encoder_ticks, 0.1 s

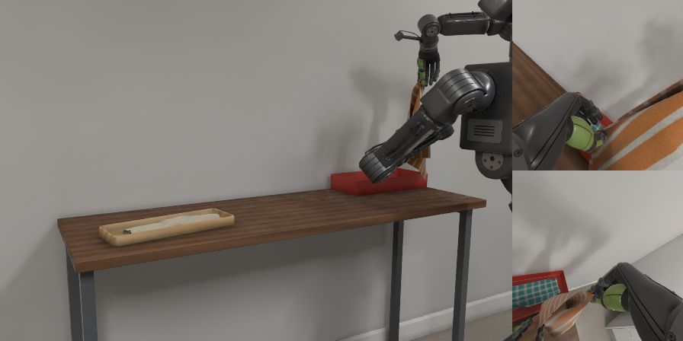R joints 139 16 -112 91 99 -101 109, 481 -108 419, 3 -4 -100, 67 -74 5, 0, tips 15 44 125, 28 49 125, 4 49 125, -13 47 122, -27 49 109. L joints 44 17 -72 124 -21 -96 144, 476 -25 204, 69 -62 -38, -67 -74 1, 21, tips 15 -29 125, 21 -66 126, 4 -64 126, -13 -65 122, -28 -66 110. Torso joints 405. Base. Camera -851 1285 376, 88 -45 -16, -46 -89 0
3628,2232,778,3079,3172,894,3286,0,15,44,125,28,49,125,4,49,125,-13,47,122,-27,49,109,2544,2246,1228,3459,1807,961,3685,21,15,-29,125,21,-66,126,4,-64,126,-13,-65,122,-28,-66,110,405,0,0,2048

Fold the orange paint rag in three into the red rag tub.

3628,2231,778,3079,3172,894,3287,0,18,70,114,19,35,119,5,42,122,-13,47,122,-27,49,109,2542,2239,1225,3454,1803,959,3685,12,15,-34,125,21,-59,126,4,-58,126,-13,-59,122,-28,-60,110,405,0,0,2048
